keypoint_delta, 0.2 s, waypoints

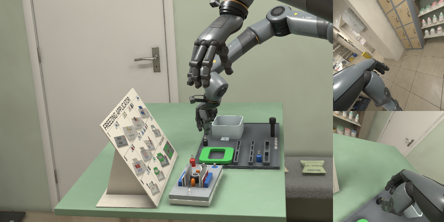R 100 672 1915, 0 100 0, -24 0 97, 30, tips 16 24 123, 26 70 124, 6 70 125, -13 40 66. L 85 285 1180, 0 100 0, 71 0 70, 96, tips 17 13 122, 29 -106 123, 6 -107 125, -18 -107 121. Camera 748, -2 29 96, 100 7 0

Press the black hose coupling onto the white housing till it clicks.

R500500500499500504501500495t500500500i500499500m500500500r500500500 L500500500
